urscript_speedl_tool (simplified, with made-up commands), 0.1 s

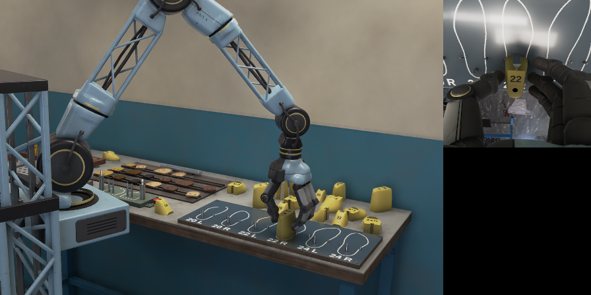R 199 526 1419, 1 100 0, 86 -1 -50, 42, tips 0 -35 176, 30 35 178, 0 30 178, -30 35 178. Base. Camera 594, 1 23 97, 100 -3 0

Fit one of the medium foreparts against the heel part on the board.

speedl(in_tool([0.016, -0.022, -0.145, 0.00, 0.00, 0.00]), a=5)
rq_move(156)
set_thumb([0.000, -0.032, 0.000])
set_index([0.000, 0.029, 0.000])
set_middle([0.000, 0.039, 0.000])
set_ring([0.000, 0.029, 0.000])
set_base([0.000, 0.000, 0.00])
